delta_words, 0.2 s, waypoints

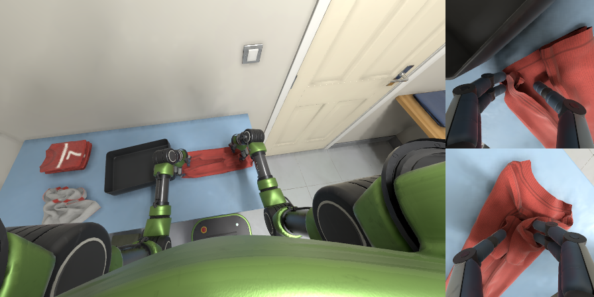R 87 843 410, 2 100 -9, 75 -7 -66, 44, tips 0 -31 145, 12 30 146, -12 30 146. L -210 856 324, 1 99 -12, 45 10 89, 45, tips 0 31 146, 12 -30 147, -12 -30 147. Base. Head -8 62. Camera 1703, 0 88 47, 100 0 0

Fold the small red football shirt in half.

R left 1 away 7 tipaway 2 tipleft 1 open 1t500499500m500500500 L left 1 away 8 tipaway 3 open 1t500500500i500499500m500500500 B500500500
